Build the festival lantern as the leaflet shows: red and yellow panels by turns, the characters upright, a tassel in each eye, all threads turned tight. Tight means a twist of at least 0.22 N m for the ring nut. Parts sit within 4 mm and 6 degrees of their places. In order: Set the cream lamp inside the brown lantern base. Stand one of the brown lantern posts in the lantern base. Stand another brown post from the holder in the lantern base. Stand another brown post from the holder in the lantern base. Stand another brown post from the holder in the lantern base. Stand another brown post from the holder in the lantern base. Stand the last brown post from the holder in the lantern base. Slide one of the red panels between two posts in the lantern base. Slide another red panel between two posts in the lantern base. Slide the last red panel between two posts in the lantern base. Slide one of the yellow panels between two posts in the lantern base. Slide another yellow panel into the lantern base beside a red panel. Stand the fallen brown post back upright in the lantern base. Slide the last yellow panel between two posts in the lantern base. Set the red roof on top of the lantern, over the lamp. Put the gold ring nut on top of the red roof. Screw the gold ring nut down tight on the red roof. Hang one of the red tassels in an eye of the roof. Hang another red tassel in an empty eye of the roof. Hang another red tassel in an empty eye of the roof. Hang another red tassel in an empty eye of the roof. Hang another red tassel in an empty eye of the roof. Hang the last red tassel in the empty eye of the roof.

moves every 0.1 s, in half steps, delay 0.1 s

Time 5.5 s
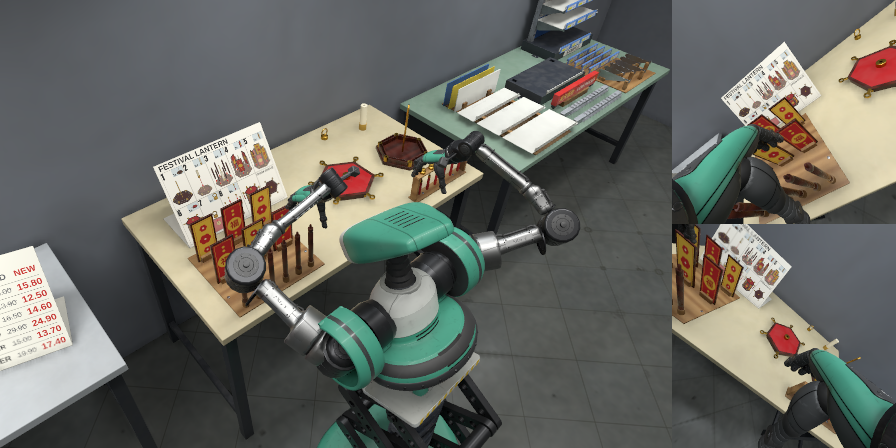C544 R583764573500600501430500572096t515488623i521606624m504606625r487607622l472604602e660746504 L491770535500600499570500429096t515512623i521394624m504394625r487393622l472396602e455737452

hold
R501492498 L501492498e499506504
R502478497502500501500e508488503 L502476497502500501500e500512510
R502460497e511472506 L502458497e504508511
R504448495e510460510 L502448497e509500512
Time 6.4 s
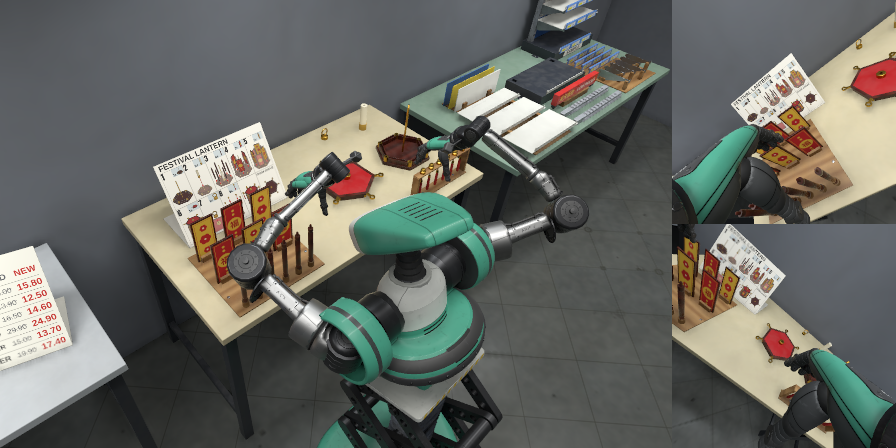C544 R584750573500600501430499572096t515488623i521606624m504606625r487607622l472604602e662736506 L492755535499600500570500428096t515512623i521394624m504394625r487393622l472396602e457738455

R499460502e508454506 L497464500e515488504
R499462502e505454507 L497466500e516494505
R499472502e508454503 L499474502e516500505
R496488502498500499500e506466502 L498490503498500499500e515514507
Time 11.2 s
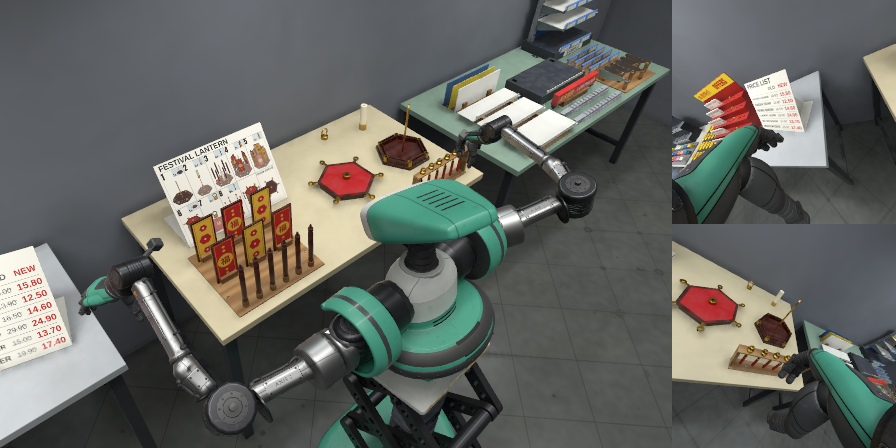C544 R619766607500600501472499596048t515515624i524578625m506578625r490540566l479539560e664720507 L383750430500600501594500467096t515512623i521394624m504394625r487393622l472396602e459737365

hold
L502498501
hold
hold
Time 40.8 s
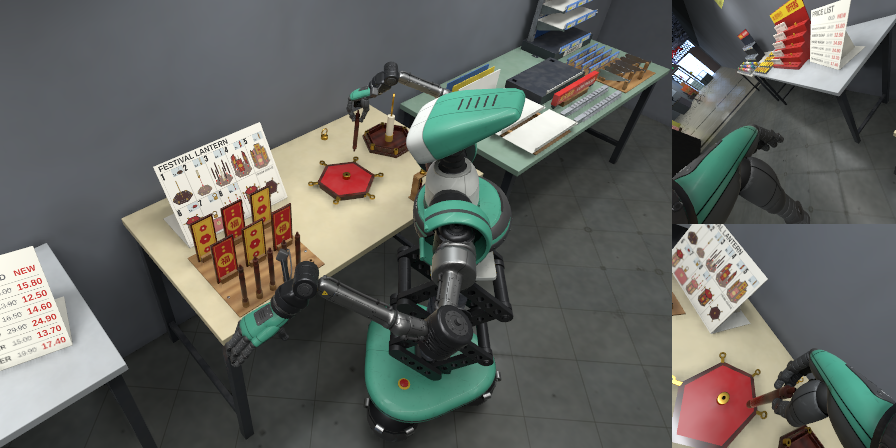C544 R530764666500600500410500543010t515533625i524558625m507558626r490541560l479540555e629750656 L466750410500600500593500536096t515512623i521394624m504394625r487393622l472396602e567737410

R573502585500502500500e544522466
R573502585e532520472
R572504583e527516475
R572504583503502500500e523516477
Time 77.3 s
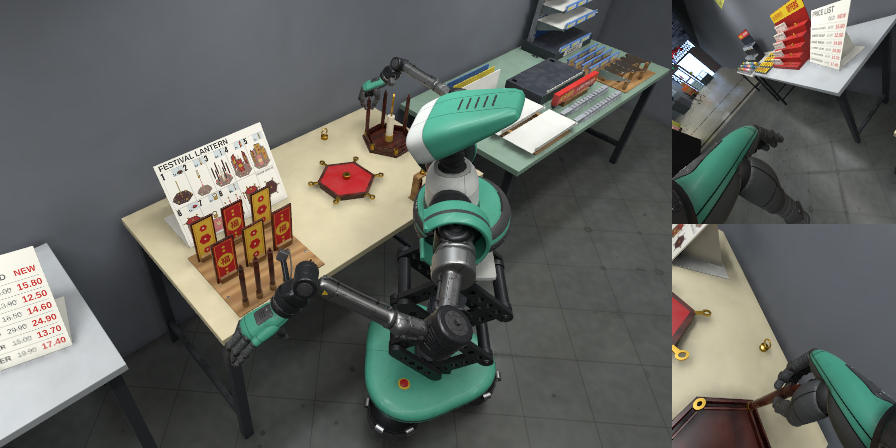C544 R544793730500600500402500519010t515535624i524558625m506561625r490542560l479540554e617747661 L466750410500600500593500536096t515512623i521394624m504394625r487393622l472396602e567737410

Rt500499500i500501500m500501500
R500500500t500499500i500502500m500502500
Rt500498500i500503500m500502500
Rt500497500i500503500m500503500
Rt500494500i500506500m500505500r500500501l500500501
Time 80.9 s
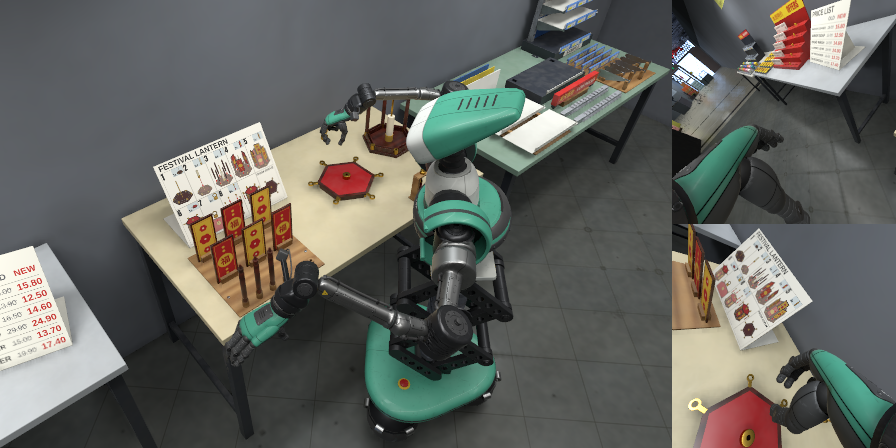C544 R506777642500600500403500524030t515525624i524569625m507569626r490540566l479539559e612742663 L466750410500600500593500536096t515512623i521394624m504394625r487393622l472396602e567737410

R460496399
R461498401500502500500
R462496399
R462496399
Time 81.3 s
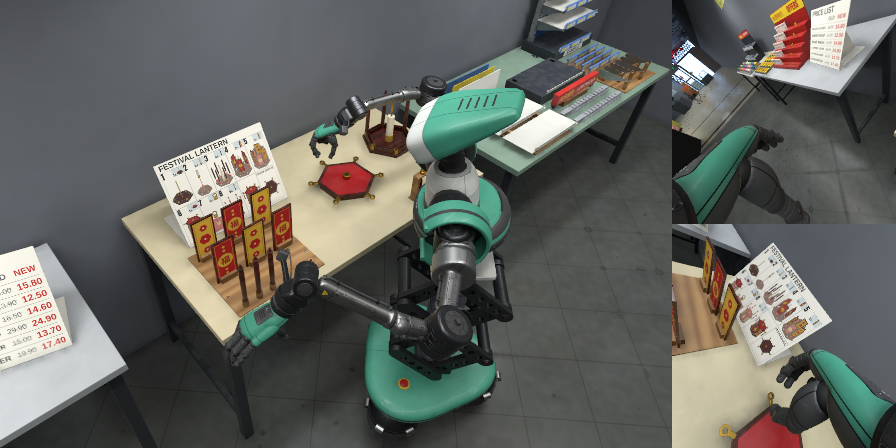C544 R497777620500600500403500525030t515525624i524569625m507569626r490540566l479539559e592739665 L466750410500600500593500536096t515512623i521394624m504394625r487393622l472396602e567737410

R464496400500502500500e392482479
R470498412e405478471
R476496433
R488498463
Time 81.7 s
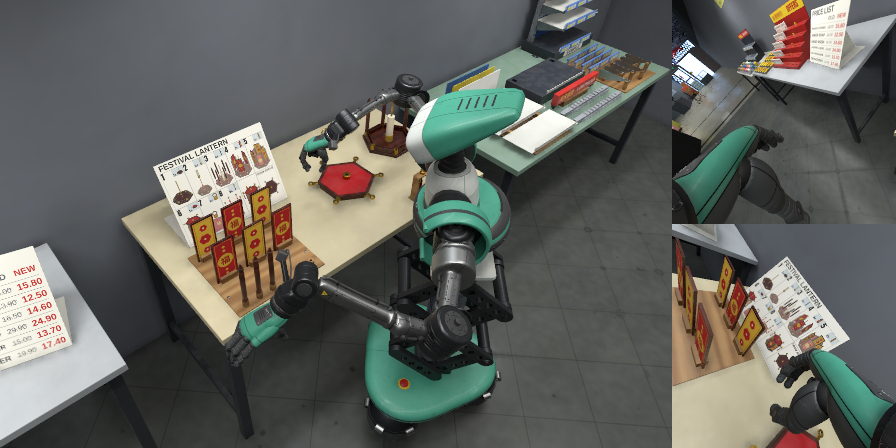C544 R489776600500600500404500526030t515525624i524569625m507569626r490540566l479539559e570735661 L466750410500600500593500536096t515512623i521394624m504394625r487393622l472396602e567737410

R499502489
hold
hold
hold
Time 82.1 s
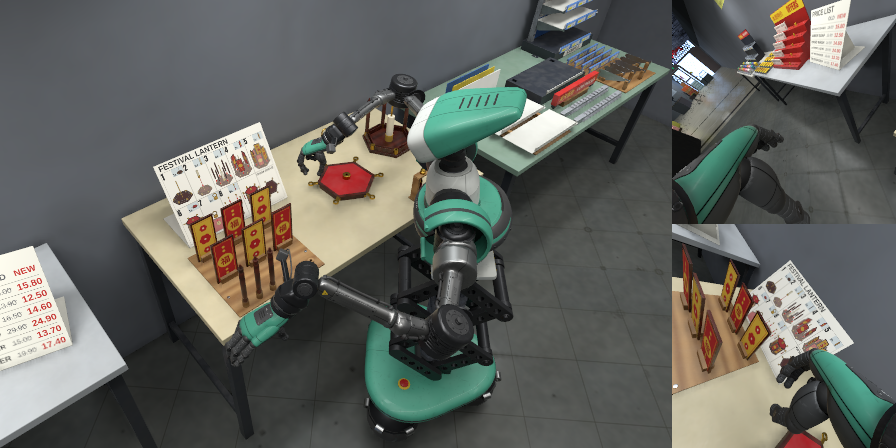C544 R488776597500600500404500526030t515525624i524569625m507569626r490540566l479539559e565734659 L466750410500600500593500536096t515512623i521394624m504394625r487393622l472396602e567736410

hold
B502503500
B507512499
B514525499
B520537498
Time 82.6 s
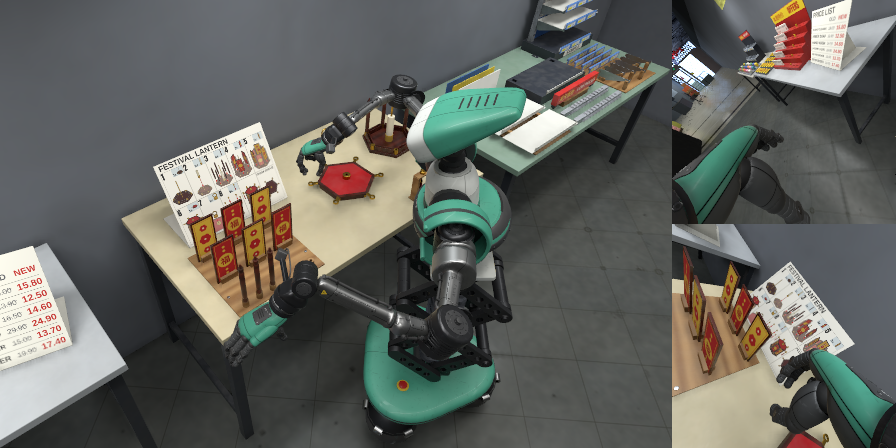C544 R487776596499600499404499526030t515525624i524569625m507569626r490540566l479539559e564734657 L465749409499600500593501536096t515512623i521394624m504394625r487393622l472396602e566736409

B526546498
B529552497
B530554497
B528551497
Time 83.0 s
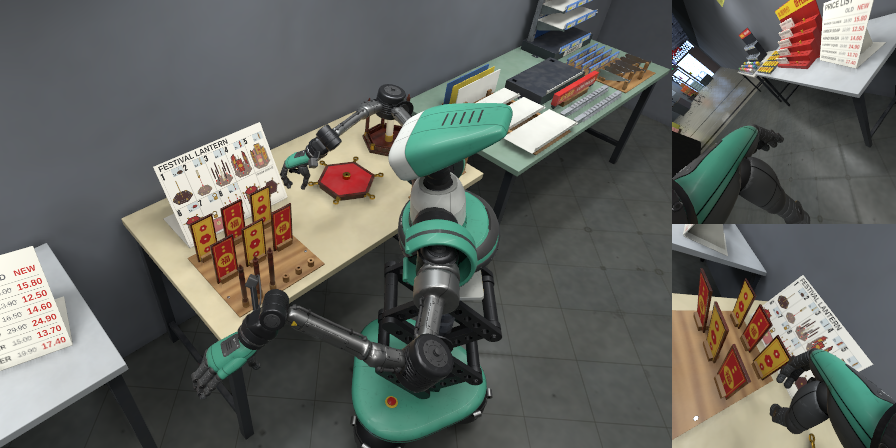C544 R474776576500600500404500527030t515525624i524569625m507569626r490540566l479539559e553734640 L450750389500600500594500535096t515512623i521394624m504394625r487393622l472396602e554736392

B525545497
B520536498
B514524499
B507511499
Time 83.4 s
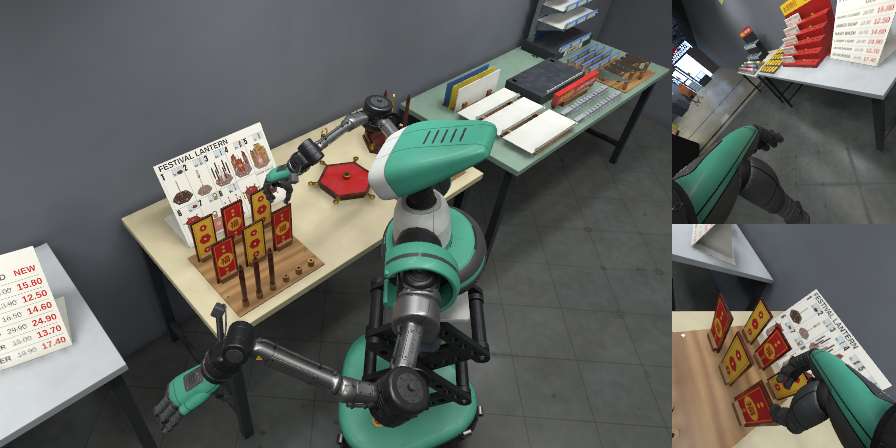C544 R462776560500600500404500528030t515525624i524569625m507569626r490540566l479539559e541734622 L437751373500600501594500534096t515512623i521394624m504394625r487393622l472396602e540736374

hold
hold
hold
hold
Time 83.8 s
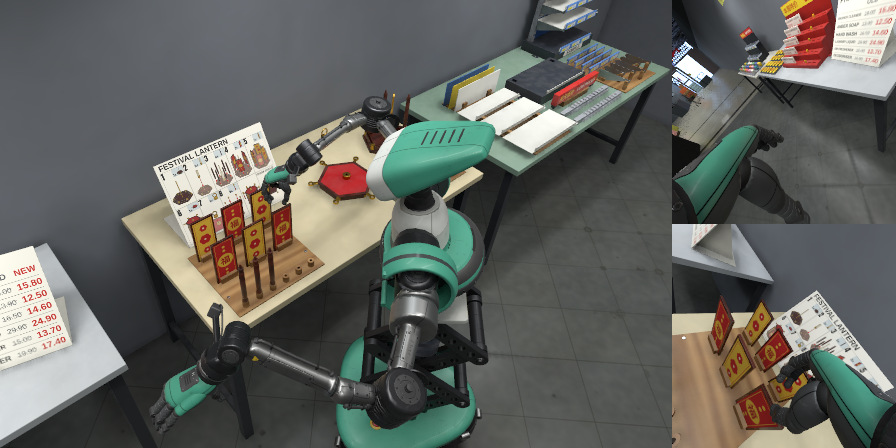C544 R462776560500600500404500528030t515525624i524569625m507569626r490540566l479539559e540734620 L437749373499600500594501534096t515512623i521394624m504394625r487393622l472396602e538736371

hold
hold
hold
hold
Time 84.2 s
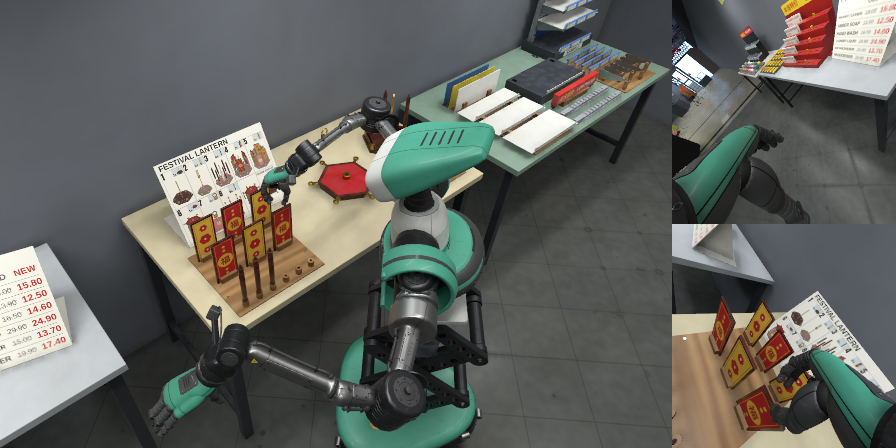C544 R461776559500600500404500528030t515525624i524569625m507569626r490540566l479539559e540734620 L436750372500600500594500534096t515512623i521394624m504394625r487393622l472396602e538736371

hold
hold
R499496469
R498492438
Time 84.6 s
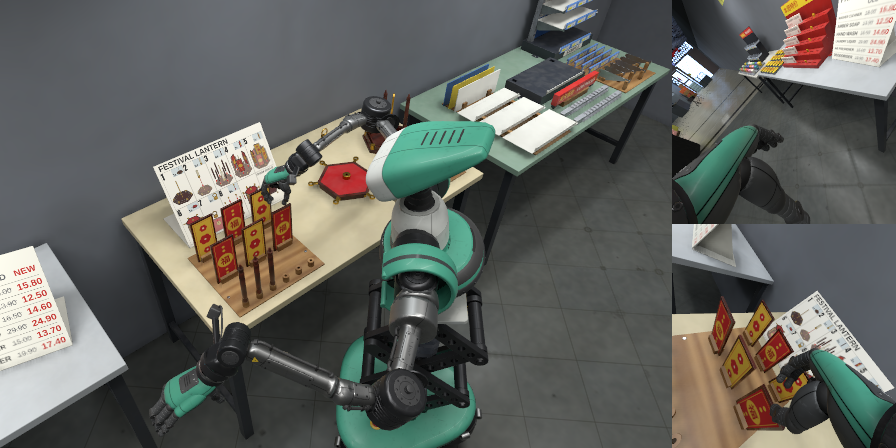C544 R462776560500600500404500528030t515525624i524569625m507569626r490540566l479539559e540734620 L436750373500600500594500534096t515512623i521394624m504394625r487393622l472396602e538736371

R495490412
R494488401501502498500
R495488397e415476436
R495488397500502500500
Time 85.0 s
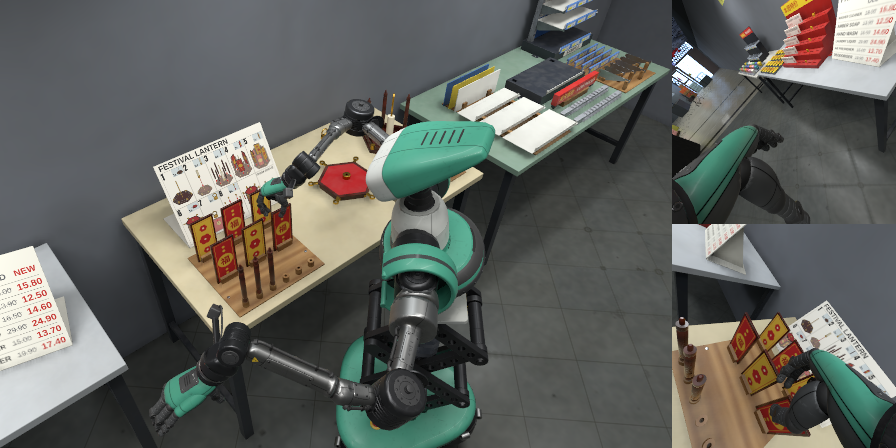C544 R461774543500600500404500528030t515525624i524569625m507569626r490540566l479539559e525733612 L436750373500600500594500534096t515512623i521394624m504394625r487393622l472396602e538736371

R496494398
R495502402500502500500
R497514426
R497522455
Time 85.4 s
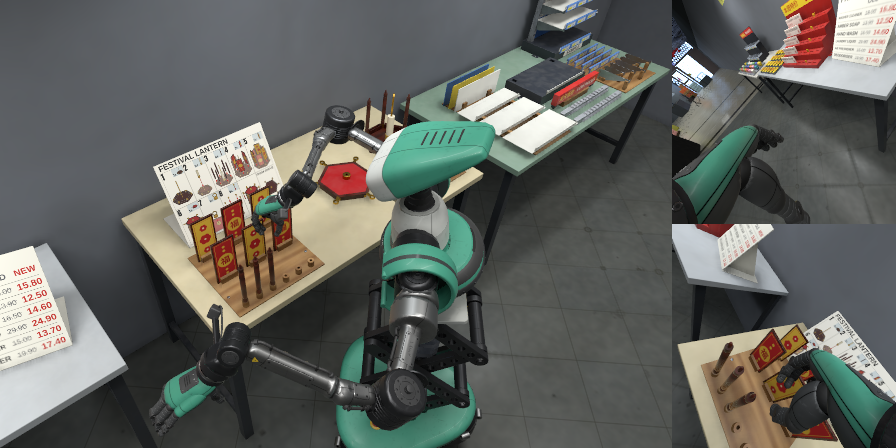C544 R459773519500600500405500530030t515525624i524569625m507569626r490540566l479539559e509729596 L436750372500600500594500534096t515512623i521394624m504394625r487393622l472396602e538736371

R499520482
R501514496
hold
hold
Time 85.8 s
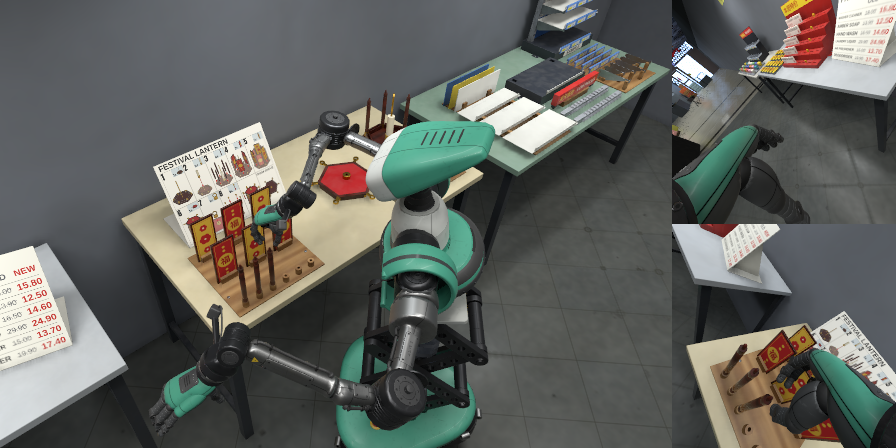C544 R459777515500600500405500530030t515525624i524569625m507569626r490540566l479539559e505731591 L436750373500600500594500534096t515512623i521394624m504394625r487393622l472396602e538736371

hold
R502516497e498500496
R505534494e497508495
R504546495e495516493
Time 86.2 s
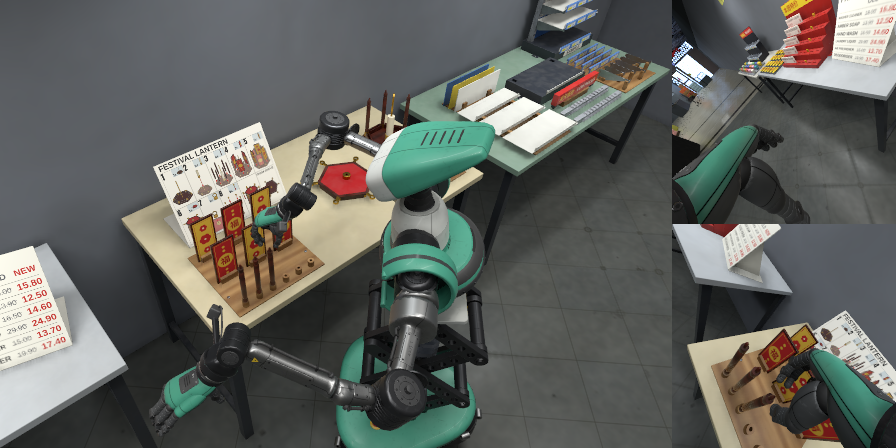C544 R459778515500600500405500530030t515525624i524569625m507569626r490540566l479539559e505731591 L436750372500600500594500534096t515512623i521394624m504394625r487393622l472396602e538736371

R501546498t500503500i500498500m500496500
R503548500t500508500i500492500m500491500
R500538500t500512500i500489500m500488500
R502524501t500505500i500492500m500494499
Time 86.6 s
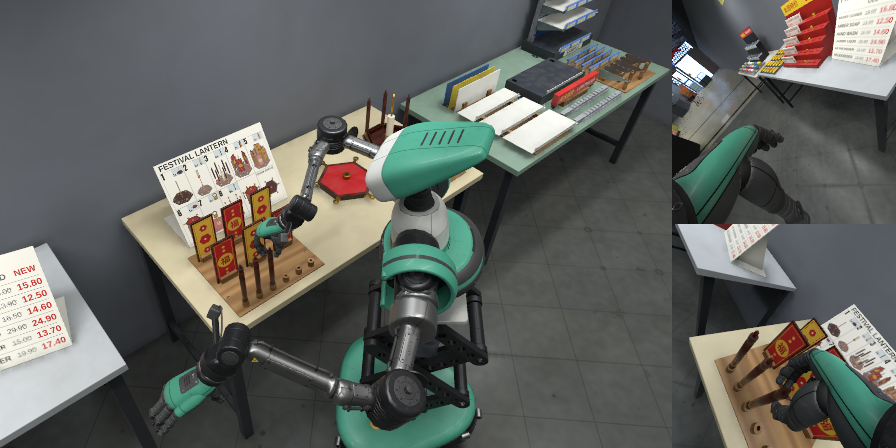C544 R460789514500600500405500530019t515530624i524564625m507563626r490540566l479539559e505735590 L436750372500600500594500534096t515512623i521394624m504394625r487393622l472396602e538736371

Rt500504500i500495500m500496499
Rt500502499i499499499
Rt501506498i499499499m500498499r500500498l500501498
Rr500500497l500500498
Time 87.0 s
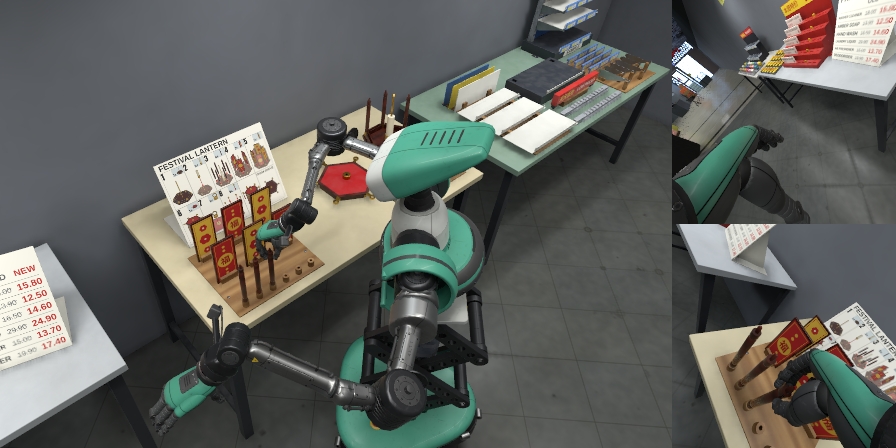C544 R460791514500600500405500530011t515533625i524559626m507558625r490540566l479539559e505737590 L436750373500600500594500534096t515512623i521394624m504394625r487393622l472396602e538736371

Ri500497499m500497499l500500497
R500494500t500504499r500500497l500500498
R500472500l500501498
R500446503r499501498
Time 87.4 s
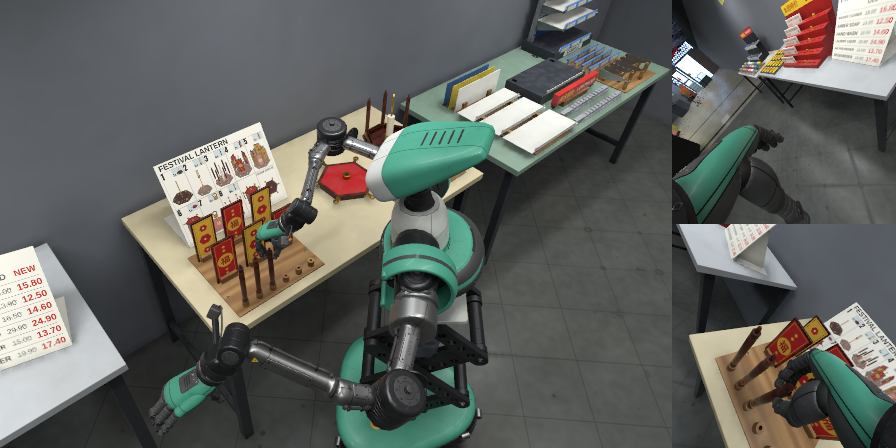C544 R460791514500600500405500530010t515534624i524560625m507558625r491540562l479539556e505736590 L436750373500600500594500534096t515512623i521394624m504394625r487393622l472396602e538736371

R506434518500504500500m500498500
R515434540500508500500e524468531
R522434563500512500500e537468547
R528434578500514500500e548472556
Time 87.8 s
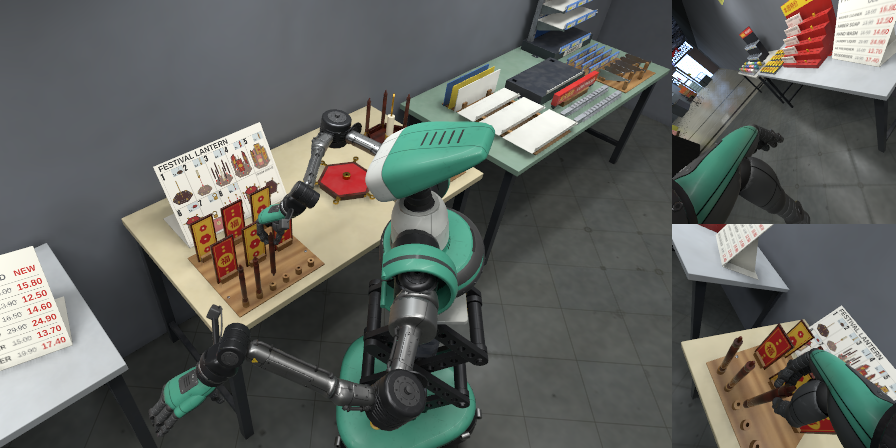C544 R462777520500600500406500533010t515534624i524560625m507558626r490541561l478540555e507731593 L436750372500600500594500534096t515512623i521394624m504394625r487393622l472396602e538736371

R530438588500514500500
R531442590501512498500t500505499
R532444592501514498500r500501499
R531446593501514498500
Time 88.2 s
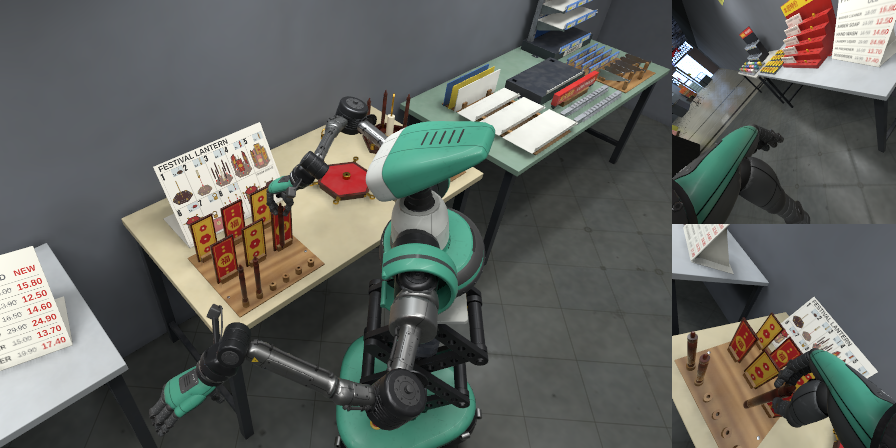C544 R467766536500600499409500541010t515534624i524560625m507558626r490541561l478540555e519727606 L436750373500600500594500534096t515512623i521394624m504394625r487393622l472396602e538736371

R533448594501514498500l500500499
R533452597500514500500e581500549
R532458599500514500500e586502540
R530464600501514498500e587508538
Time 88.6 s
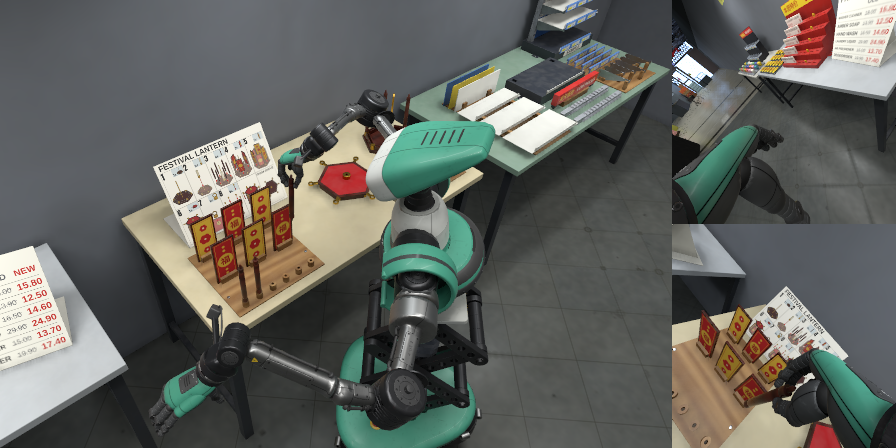C544 R475754558499600499414500552010t515534624i524560625m507558626r490542560l478540554e535727617 L436750373500600500594500534096t515512623i521394624m504394625r487393622l472396602e538736371

R531476603501512498500
R530482605502512501500
R531492606500514500500
R534494606500514500500
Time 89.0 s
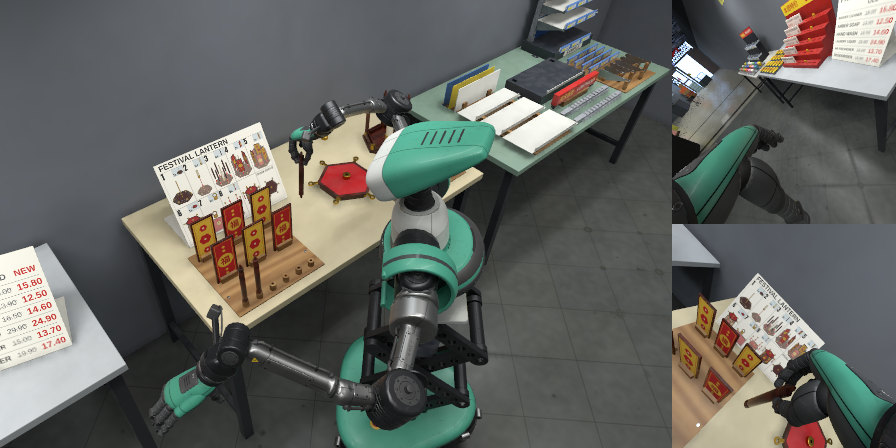C544 R482749580499600500420500560010t515534624i524560625m507558626r490542560l478540554e555730624 L436750373500600500594500534096t515512623i521394624m504394625r487393622l472396602e538736371

R539496602501514498500
R546498600503514500500
R551504596502514501500
R557508593500514500500e588534488
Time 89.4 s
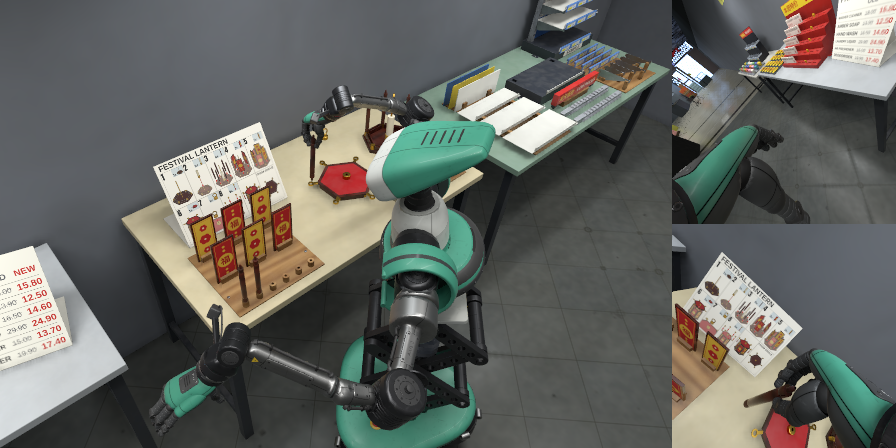C544 R490749600500600500425500567010t515534624i524560625m507558626r490542560l478540554e574736625 L436750373500600500594500534096t515512623i521394624m504394625r487393622l472396602e538736371

R562510592500514500500e582538480
R565512589500514500500e578538475
R566514588501514498500
R567514586501514498500
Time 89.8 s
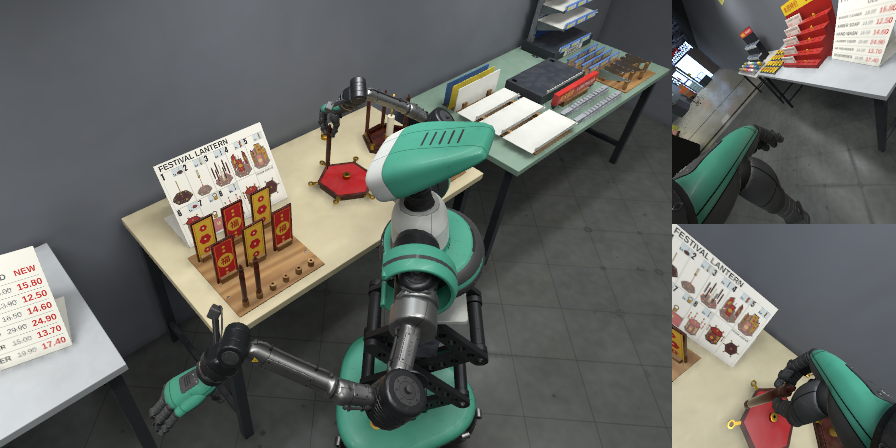C544 R505751621500600499433500575010t515534624i524560625m507558626r490542560l478540554e592744621 L436750373500600500594500534096t515512623i521394624m504394625r487393622l472396602e538736371

R568516584502514501500
R568516584502514501500e558526465
R570516586500514500500e546526465
R567516586500512500500e540524468
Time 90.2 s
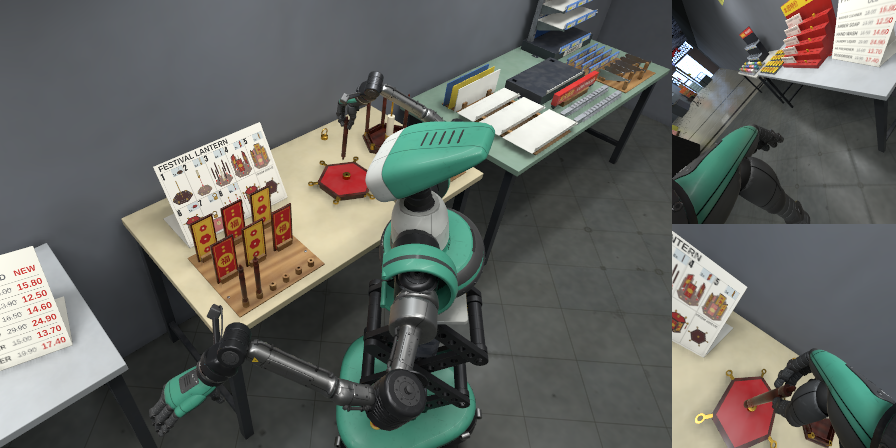C544 R518754637499600500440500580010t515534624i524560625m507558626r490542560l478540554e606749613 L437750373500600500594500534096t515512623i521394624m504394625r487393622l472396602e537736371

R567516586500514500500e535516472
R570516586501514498500e527514475
R570516586501514498500
R570516586503514500500
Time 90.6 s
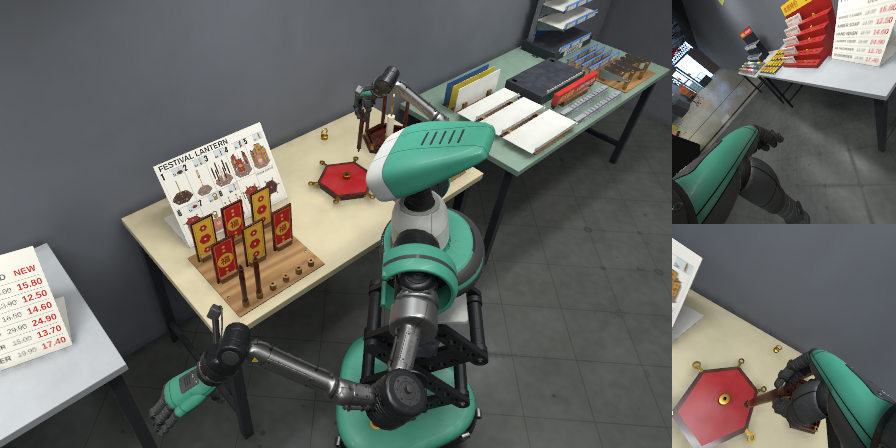C544 R533758655500600499448501586010t515534624i524560625m507558626r490542560l478540554e613753607 L437750373500600500594500534096t515512623i521394624m504394625r487393622l472396602e538736371

R570518586502514501500
R568516584502514501500
R571516584501514498500e502504497
R574518581501514498500
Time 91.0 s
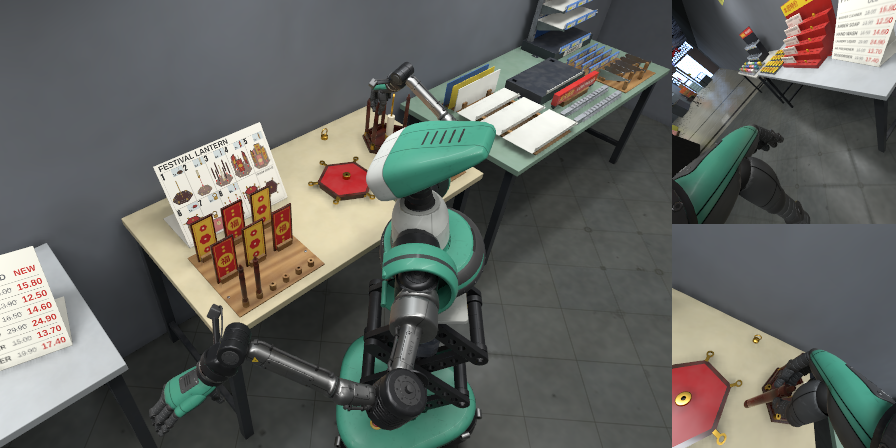C544 R548762673499600499457500590010t515534624i524560625m507558626r490542560l478540554e617754604 L436750373500600500594500534096t515512623i521394624m504394625r487393622l472396602e538736371

R575518579502514501500
R575518579502514501500m499497499
R578520579503514500500
R579522577501514498500
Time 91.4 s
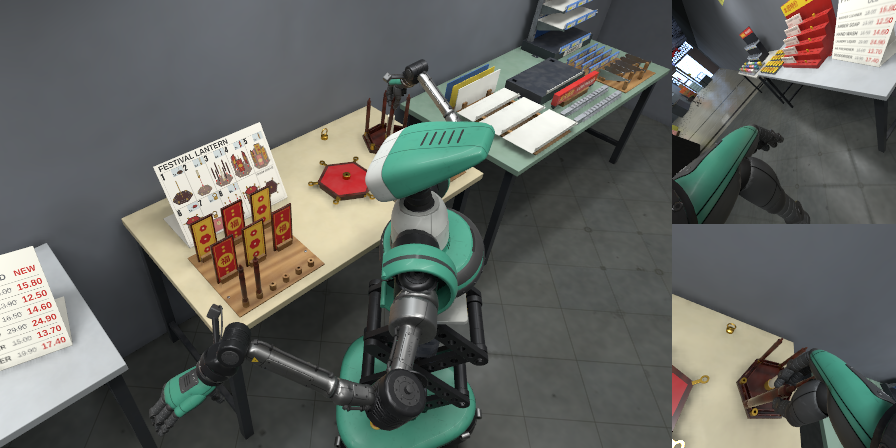C544 R566766692500600499468501595010t515534624i524560625m506558626r490542560l478540554e617754604 L436750373500600500594500534096t515512623i521394624m504394625r487393622l472396602e537736371

R577524576501514498500
R575528577503514500500e480496520
R573538573503514500500e474500520
R566548565503514500500
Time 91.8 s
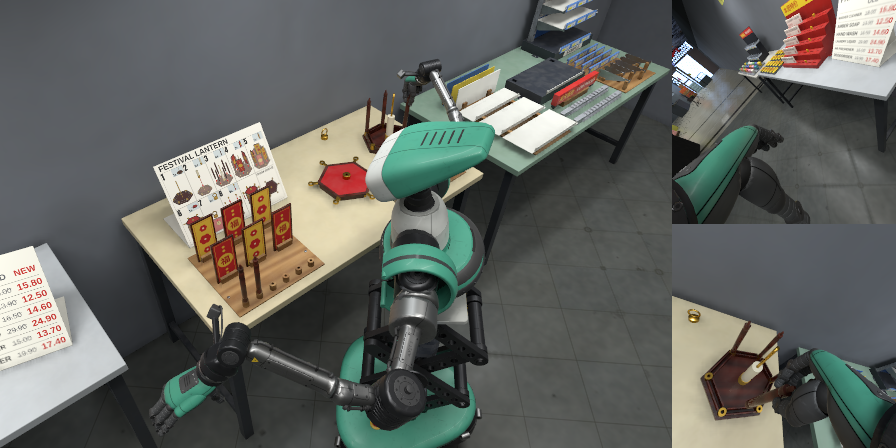C544 R583773708500600499477501597010t515534624i524560625m506557626r490542560l478540554e613752608 L436750373500600500594500534096t515512623i521394624m504394625r487393622l472396602e537736371

R545552546503510500500
R523550526503506500500
R507534511
R500518503
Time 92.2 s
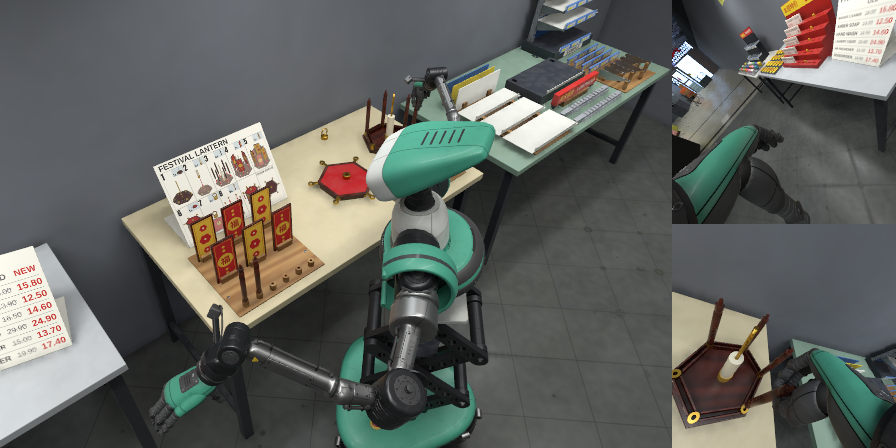C544 R592782716500600500483500599010t515534624i524560625m506557626r490542560l478540554e609752611 L437750373500600500594500534096t515512623i521394624m504394625r487393622l472396602e538736371

hold
R497502500
hold
hold
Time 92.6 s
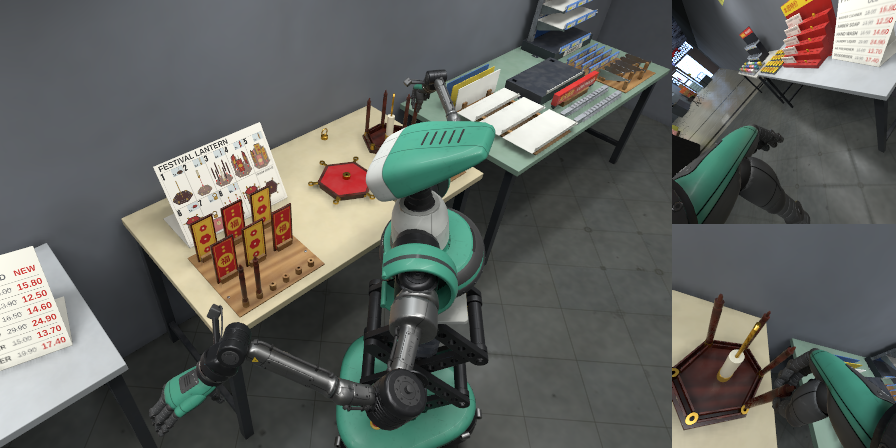C544 R592785716500600500483500599010t515534624i524560625m506557626r490542560l478540554e609753611 L436750373500600500594500534096t515512623i521394624m504394625r487393622l472396602e538736371

R500498500
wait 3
R505502497
R511504493
R511504493
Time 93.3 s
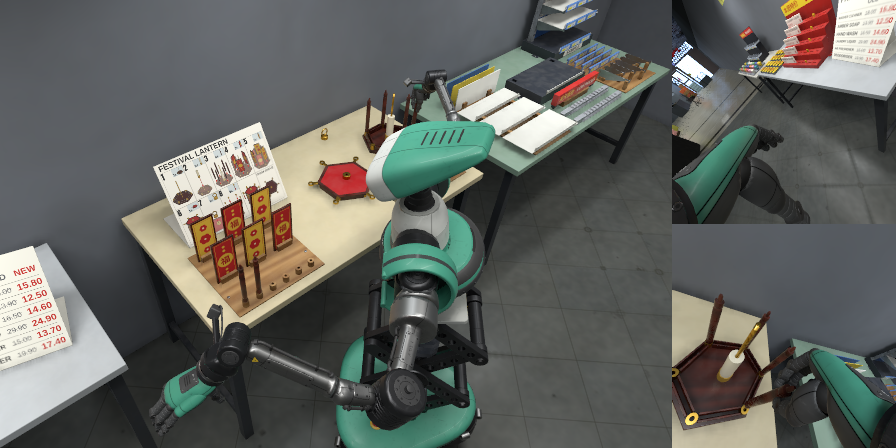C544 R592785716500600500483500599010t515534624i524560625m506557626r490542560l478540554e610753610 L436750373500600500594500534096t515512623i521394624m504394625r487393622l472396602e538736371

hold
R501500498
hold
hold
hold
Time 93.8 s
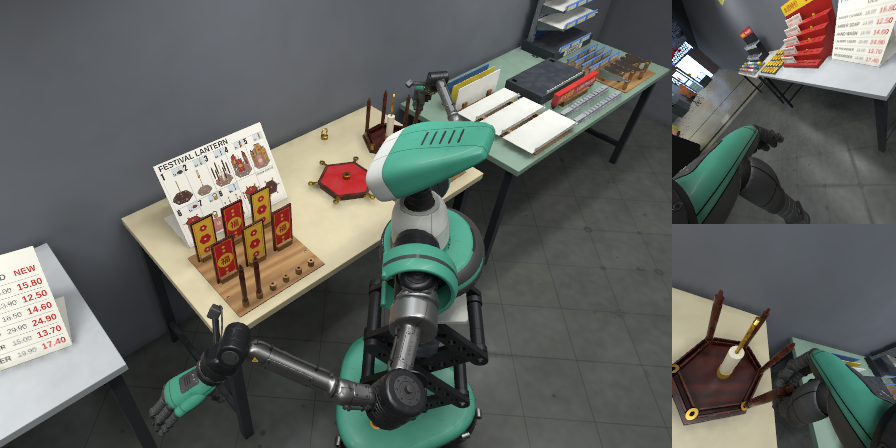C544 R593786715500600500483500599010t515534624i524560625m506557626r490542560l478540554e611754609 L436750373500600500594500534096t515512623i521394624m504394625r487393622l472396602e538736371

hold
R501508498
R500516497
R500518497
R500516500
R500512500
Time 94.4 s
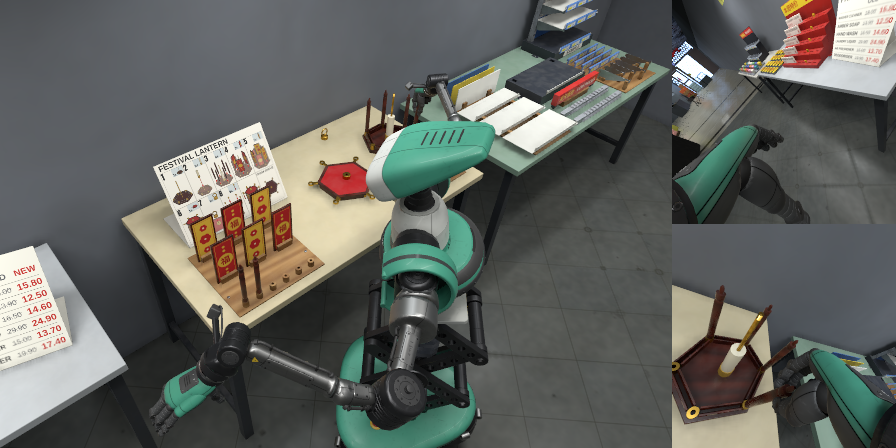C544 R594788715500600500483500599010t515534624i524560625m506557626r490542560l478540554e611755609 L436750373500600500594500534096t515512623i521394624m504394625r487393622l472396602e538736371

R500508500
Rt499504499i499497500l501500501
hold
hold
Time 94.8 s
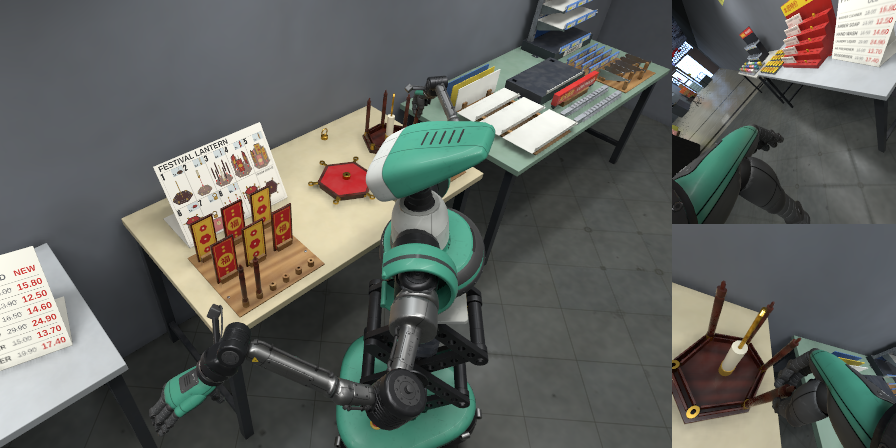C544 R594790715500600500483500599010t515534624i524560625m506557626r490542560l478540554e611756608 L436750373500600500594500534096t515512623i521394624m504394625r487393622l472396602e538736371

hold
R493500499
R486502499
R488504499
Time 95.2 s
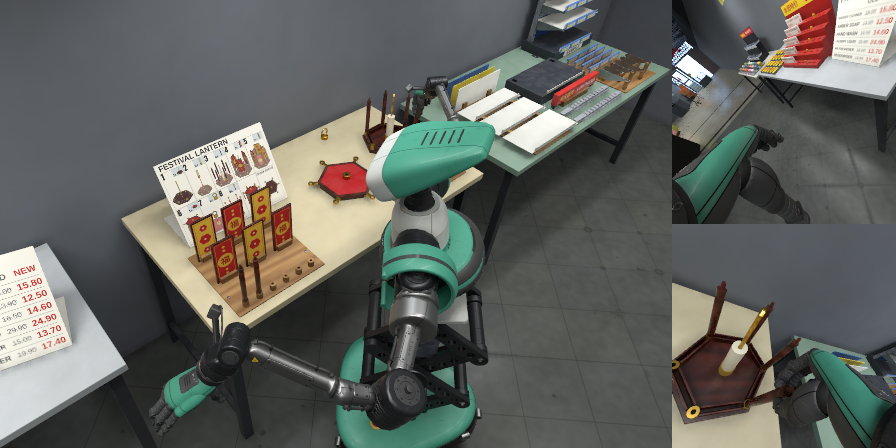C544 R593790715500600500483500599010t514534624i524559626m506557626r490542560l479540555e611756608 L436750373500600500594500534096t515512623i521394624m504394625r487393622l472396602e538736371

R496506499t500504499i500498499m500499499
Rt500501500i500499500m500499500
Rt500499500i500501500m500501500
R502502501t500498500i500502500m500502500
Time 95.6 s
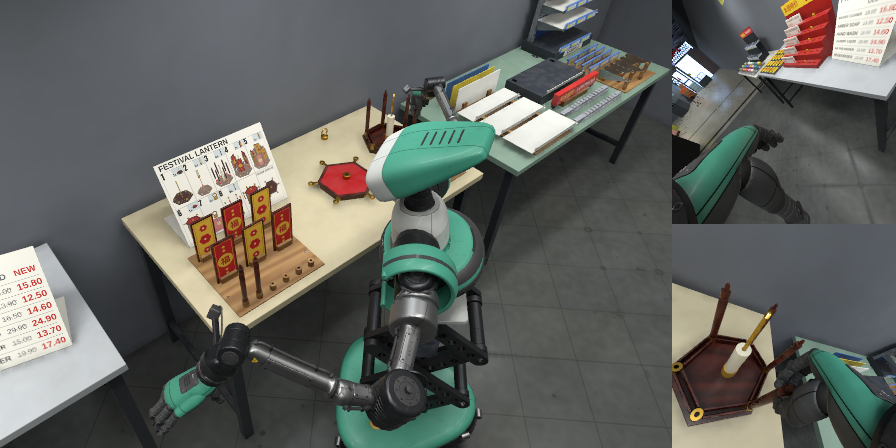C544 R592791714500600501483499599010t514533624i524560626m506557625r490542560l479540555e611756608 L436750372500600500594500534096t515512623i521394624m504394625r487393622l472396602e538736371

Rt500498500i500502500m500503500
Rt500498500i500503500m500503500
Rt501495500i500505500m500507500r500499501l500500501
Rt501493500i500508500m500510500r500500502l500500502
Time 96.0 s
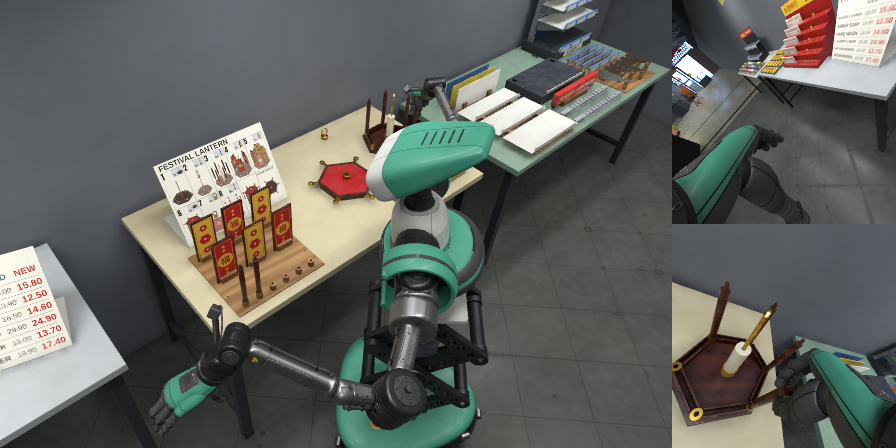C544 R592791715500600500483500599015t514531625i524562626m506560626r490542560l479540555e611756609 L436750373500600500594500534096t515512623i521394624m504394625r487393622l472396602e538736371

Ri500506500m500508500r500500503l500500503
Rm500504500r500500502l500500502
Rr500500502l500500502
Rr500500502
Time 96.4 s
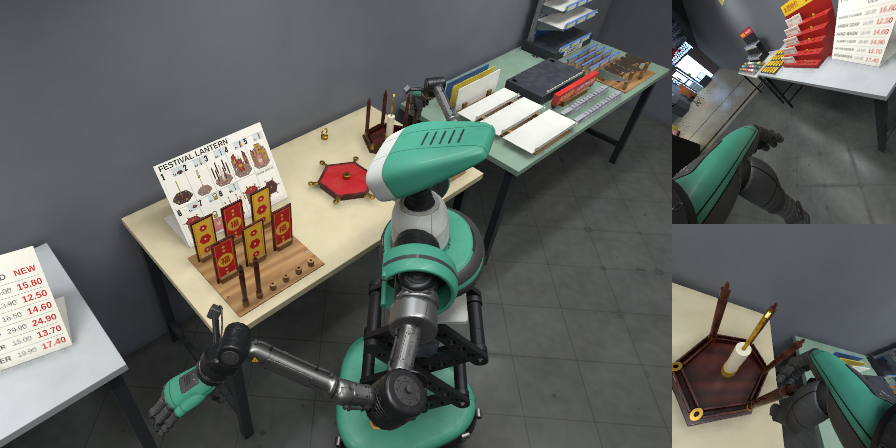C544 R592791715500600500483500599030t515524625i524570626m506570626r490541563l478540558e611756609 L436750373500600500594500534096t515512623i521394624m504394625r487393622l472396602e538736371

hold
Rr500499501
Rr500499501l501499501
hold
R500494500
R500470500
R498444499
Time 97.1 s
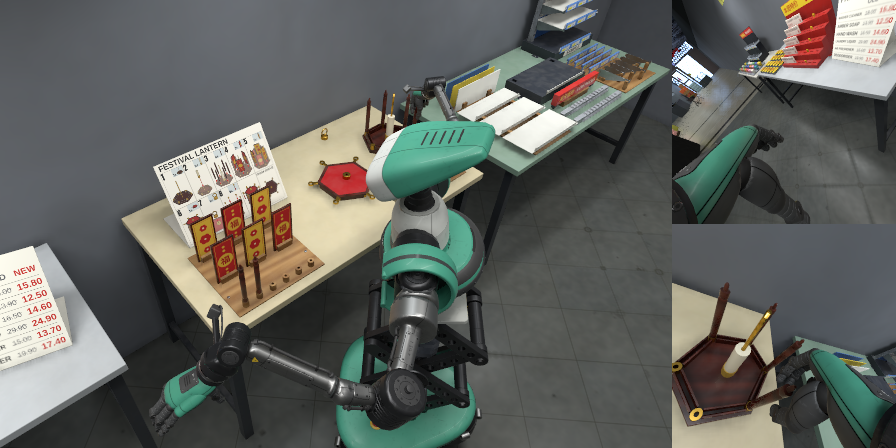C544 R592790715500600500483500599030t515524625i524570626m506570626r490540566l479539560e611756609 L436750373500600500594500534096t515512623i521394624m504394625r487393622l472396602e538736371

R489434494500498500500
R478438485
R463452473498494499500
R448466462498492499500
